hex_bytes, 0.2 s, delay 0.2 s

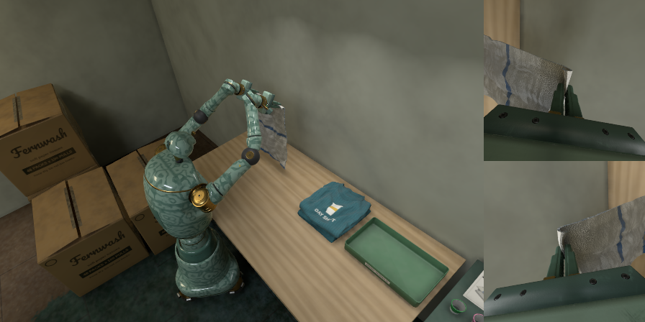R 72 890 1405, 68 55 48, -45 83 -32, 5. L -44 891 1571, 67 55 49, 45 -83 32, 5. Base. Camera 1428, -10 67 74, 99 14 0

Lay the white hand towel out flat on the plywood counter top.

8057F97E07047FB7FAF518108197D99038117F5F53800800800
